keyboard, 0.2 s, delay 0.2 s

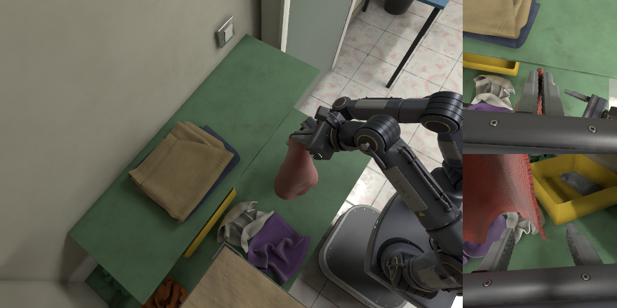R 135 1033 456, -78 37 -50, -54 0 84, 61. L 107 734 361, -60 71 37, 52 0 86, 4. Base. Camera 2070, -9 91 40, 100 10 0

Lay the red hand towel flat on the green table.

R> a11 f6 s7 L> x3
